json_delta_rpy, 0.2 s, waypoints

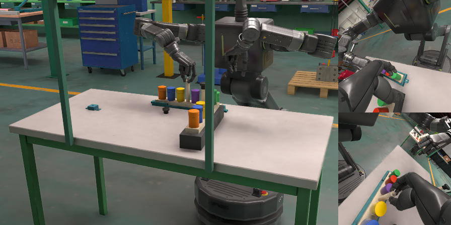R 400 -91 137, 0 0 -100, -21 98 0, 10, tips 15 34 124, 24 59 125, 5 57 125, -10 42 56, -22 41 52. L 375 159 202, 0 0 -100, 50 87 0, 60, tips 15 -9 125, 24 -84 125, 6 -84 125, -10 -40 66, -22 -39 59. Base. Camera 1934 921 632, -76 -56 -34, -58 81 -3

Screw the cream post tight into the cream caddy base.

{"right": {"position": {"x": -0.4, "y": 0.6, "z": 0.1}, "rotation": {"roll": 0.0, "pitch": 0.1, "yaw": -15.0}, "grip": 0.00, "thumb": {"thumb_x": 2.9, "thumb_y": 14.7, "thumb_z": -4.9}, "index": {"index_x": -1.5, "index_y": -8.2, "index_z": -2.5}, "middle": {"middle_x": 0.3, "middle_y": -5.5, "middle_z": -2.8}, "ring": {"ring_x": -0.5, "ring_y": 0.6, "ring_z": -0.6}, "little": {"little_x": 0.4, "little_y": -0.1, "little_z": 0.1}}, "left": {"position": {"x": -0.1, "y": -0.1, "z": 0.0}, "rotation": {"roll": -0.1, "pitch": 0.0, "yaw": 0.0}, "thumb": {"thumb_x": -0.1, "thumb_y": -0.3, "thumb_z": 0.0}, "index": {"index_x": 0.0, "index_y": -0.2, "index_z": 0.0}, "middle": {"middle_x": 0.0, "middle_y": -0.1, "middle_z": 0.0}, "ring": {"ring_x": -0.1, "ring_y": -0.3, "ring_z": -0.6}, "little": {"little_x": 0.5, "little_y": 0.1, "little_z": 0.1}}}
